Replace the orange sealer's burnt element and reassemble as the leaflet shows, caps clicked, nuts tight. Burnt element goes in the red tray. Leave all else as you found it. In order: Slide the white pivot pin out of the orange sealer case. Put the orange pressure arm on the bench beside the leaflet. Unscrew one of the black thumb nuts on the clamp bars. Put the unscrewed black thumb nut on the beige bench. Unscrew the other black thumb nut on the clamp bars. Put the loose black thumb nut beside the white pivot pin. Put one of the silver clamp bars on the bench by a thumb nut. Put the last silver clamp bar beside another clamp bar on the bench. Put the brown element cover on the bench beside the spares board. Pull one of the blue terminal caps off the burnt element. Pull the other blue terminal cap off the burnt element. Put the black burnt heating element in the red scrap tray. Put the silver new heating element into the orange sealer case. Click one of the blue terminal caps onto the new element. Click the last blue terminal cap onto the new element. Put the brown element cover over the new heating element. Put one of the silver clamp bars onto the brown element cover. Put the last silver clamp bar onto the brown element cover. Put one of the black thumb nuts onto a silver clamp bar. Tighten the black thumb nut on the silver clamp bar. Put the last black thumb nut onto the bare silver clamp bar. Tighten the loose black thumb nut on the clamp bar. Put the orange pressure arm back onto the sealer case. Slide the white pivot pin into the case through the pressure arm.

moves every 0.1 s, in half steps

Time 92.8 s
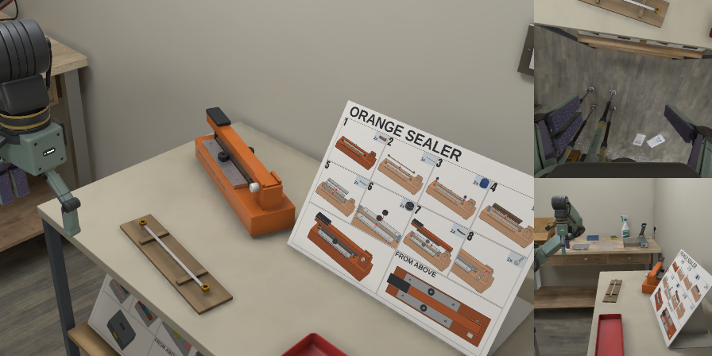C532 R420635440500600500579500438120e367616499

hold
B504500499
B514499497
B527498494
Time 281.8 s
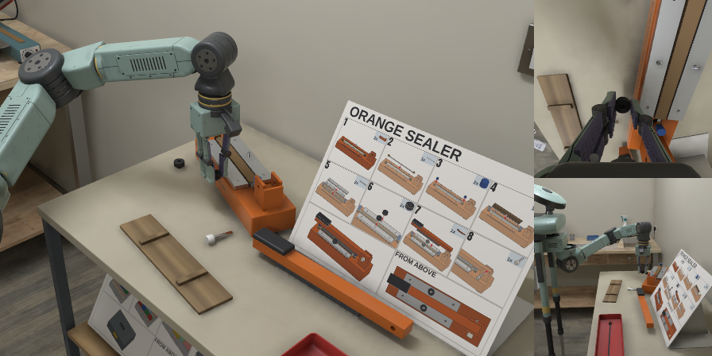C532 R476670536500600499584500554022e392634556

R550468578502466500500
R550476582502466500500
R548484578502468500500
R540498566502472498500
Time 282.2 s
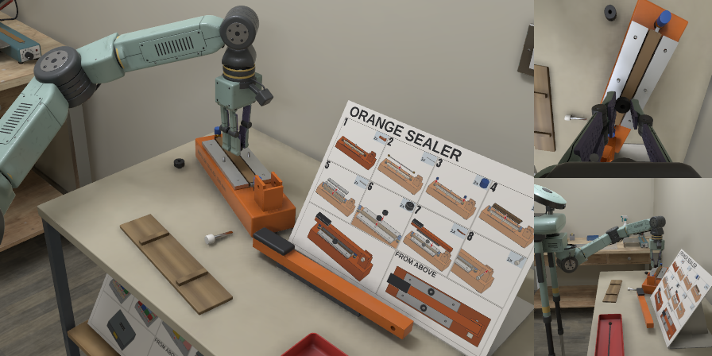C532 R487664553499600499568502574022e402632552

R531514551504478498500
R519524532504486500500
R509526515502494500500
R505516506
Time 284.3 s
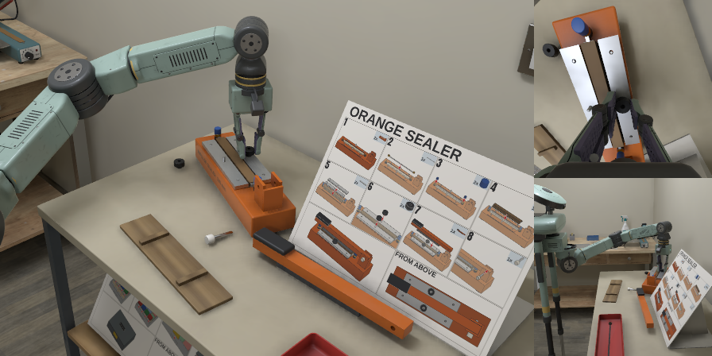C532 R492672560500600500599500512022e406638553

R500504502500596500500
R500504502500596500500
R500504502500594500500
R500504502500594498500
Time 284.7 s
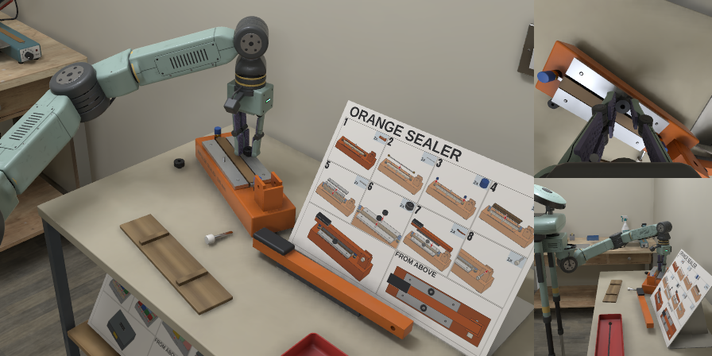C532 R491672560500600500587500450022e406640553

R500504502500596498500
R500504502500590500500
R502504502500572500500
R502504502500548500510
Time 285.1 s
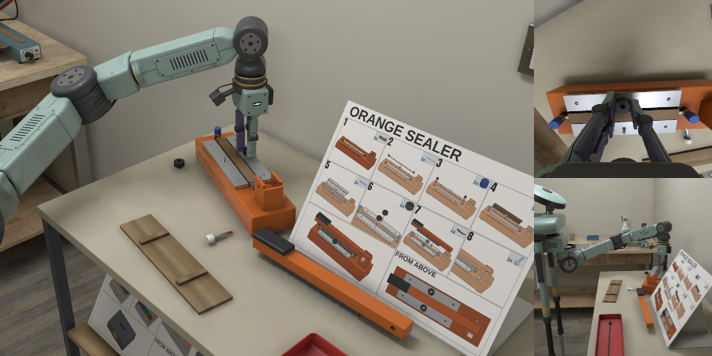C532 R491672560500600500531500405022e407642553

R502504502500524500506
hold
hold
hold
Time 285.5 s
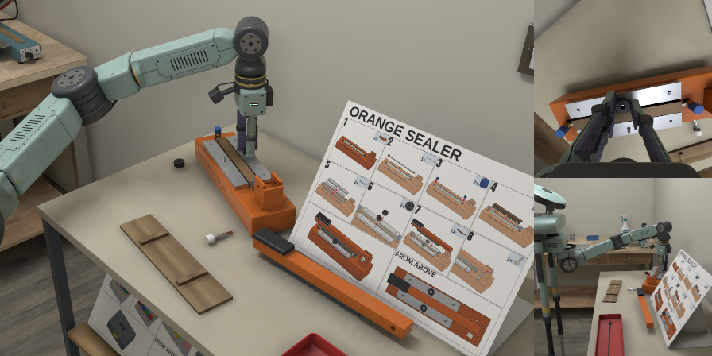C532 R491673561500600500521500402025e407642553

hold
R500498500500494498500
R500500500500456500500
R500500500500414500500e491474495
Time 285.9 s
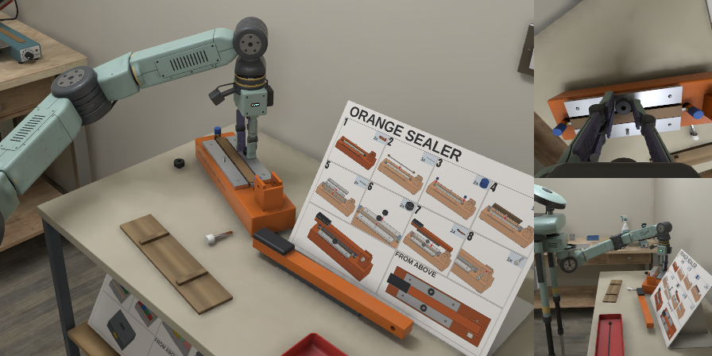C532 R492673561500600500535500406028e407642554

R500500498500394500500
R498498500500392500500
R500500500500392500500
R500500502500392500500
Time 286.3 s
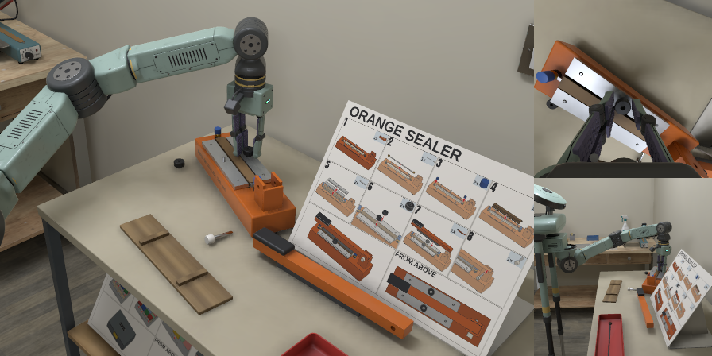C532 R492673561500600500592500460028e405637552

R500500500500394500500
R500500500498394500500
R500500500498394500500
R500500500500392500500
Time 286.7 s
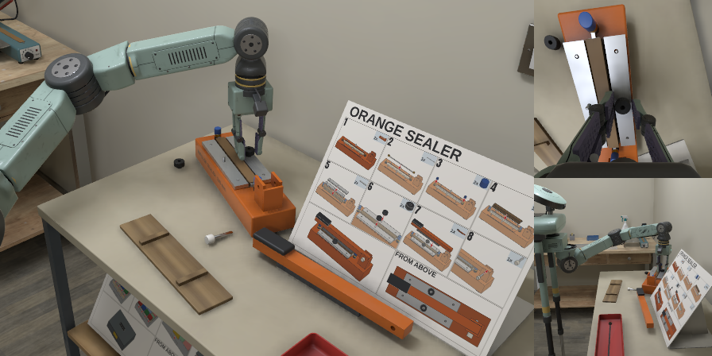C532 R492673561500600500592500539028e404635552

R500500500500392500500
R500500500500392500500
R500500502500392500500
R500500500500394500500
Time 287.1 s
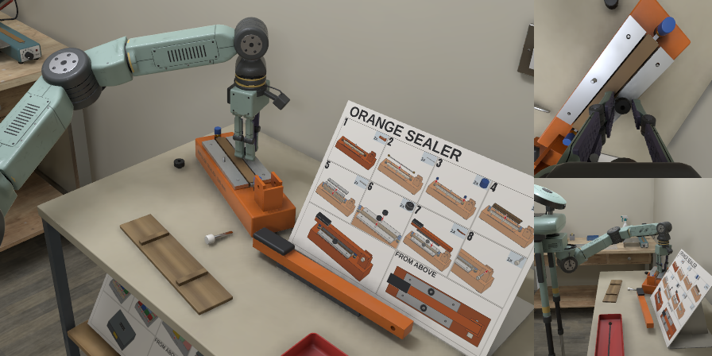C532 R492673561500600500534500594028e404631550

R500500500500390500500
R500498498500392500500
R500500500498396500500
R500500500498394500500e500500500
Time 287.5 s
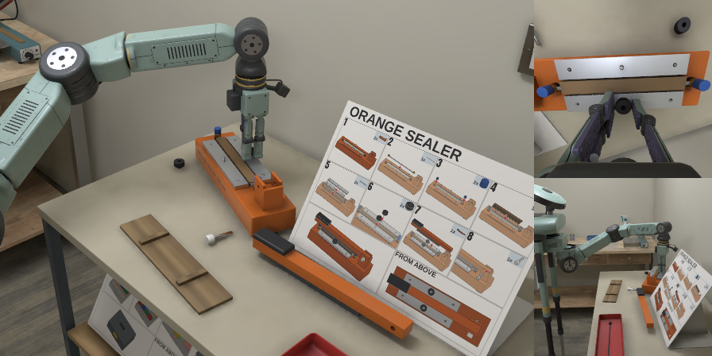C532 R492673561500600500455500589028e403628549

R500500500500390500500
R500500500500394500500e500508504
R500498500500392500500
R500502502500392500500e500506504
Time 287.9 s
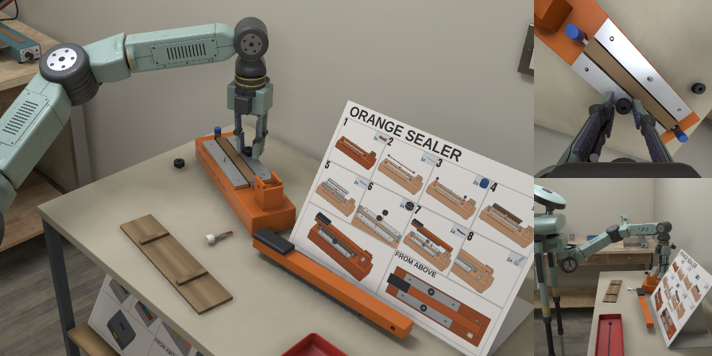C532 R492673561500600500404501528028e403629549

R500500500500392500500e500506504
R500500500498392500500
R500500500498392502500e502498498
R500500498500394502500e504506502
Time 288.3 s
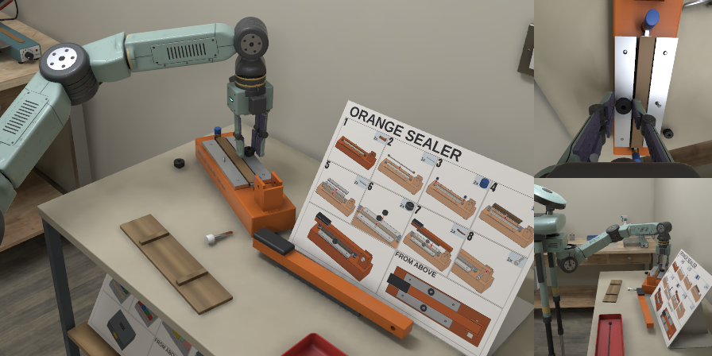C532 R492673561500600500415500448028e403629549

R500500500500394500500
R500500500500396500500
R498500500500420500500
R500500500500446500500
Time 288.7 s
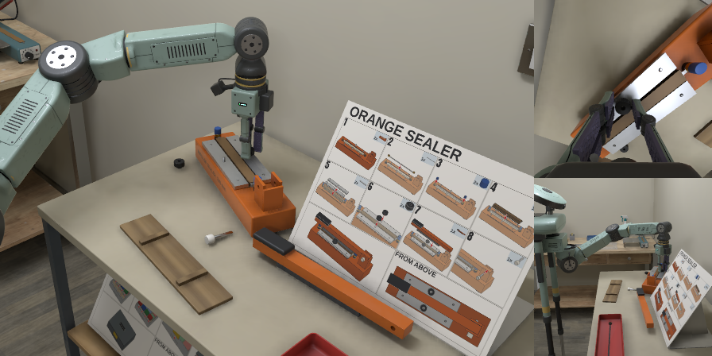C532 R492673560500600500471500404028e403627549

R500500500500474500500
R500500500500492500500
R500500500
R500500500500500500488
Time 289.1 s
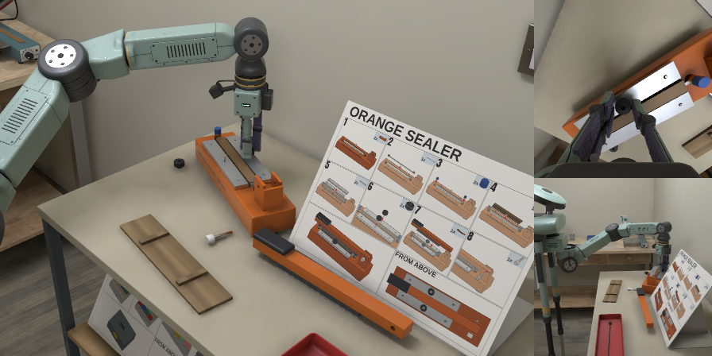C532 R492673561500600500483500401028e403627548

hold
hold
hold
hold
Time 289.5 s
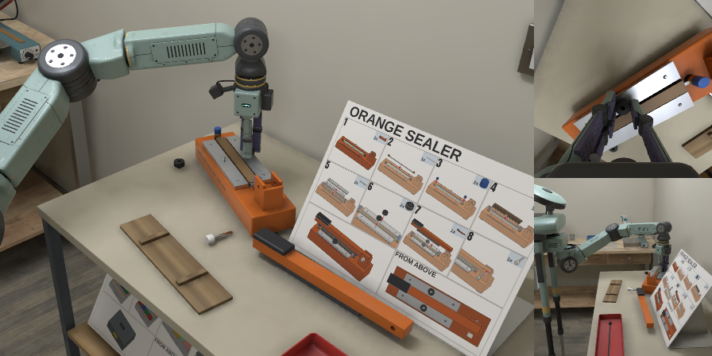C532 R492673560500600500483500401022e403627548

R500500500500500500492
hold
hold
R500500500500546500500
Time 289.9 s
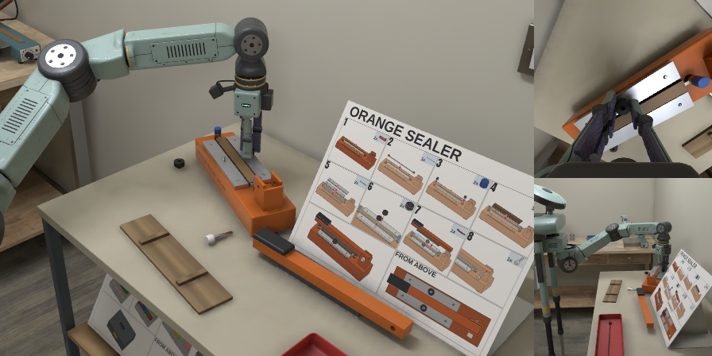C532 R492673560500600500483500401022e403627548

R500500500500592500500
R500500502500608500504
R500500502500606500500
R500500502500606500500
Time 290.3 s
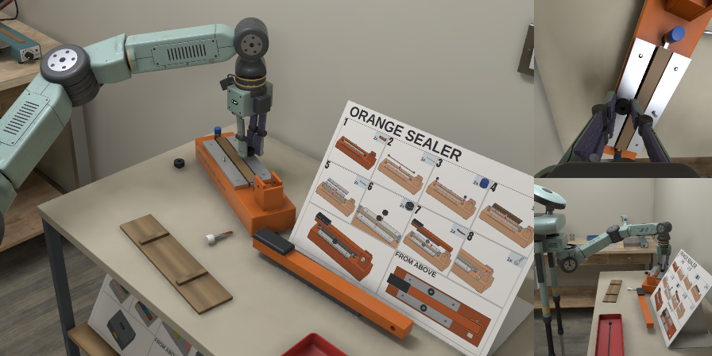C532 R491673560500600500421500439022e404630550

R500500502500608500500
R500500502500608498500
R500500502500608498500
R502500502500608500500
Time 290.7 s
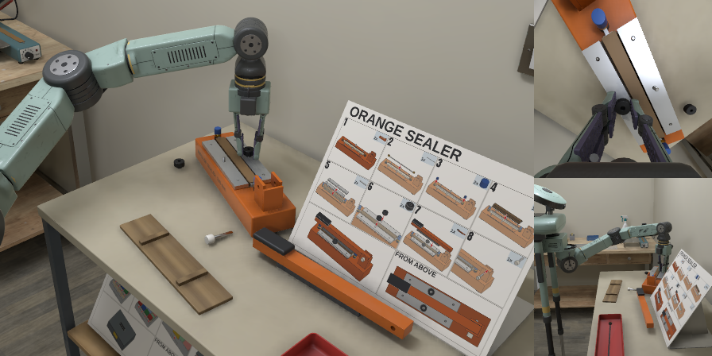C532 R491673560500600499401500517022e404634551

R502500500502608500500
R502500500500608498500
R502500502500606498500
R502500500500610498500
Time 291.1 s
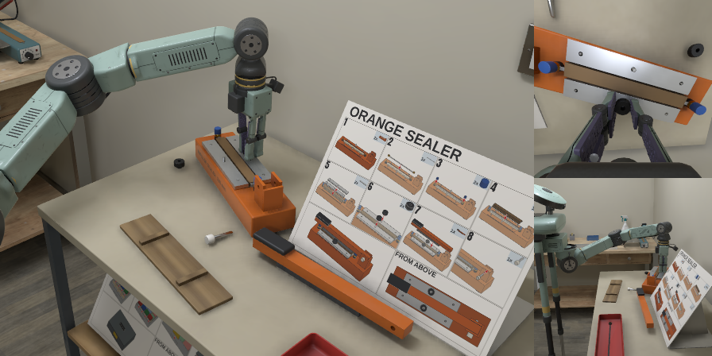C532 R491673561500600500444500583022e405636552

R502500500500610498500
R502500500500608498500
R502500500500608498500
R502500500500610500500
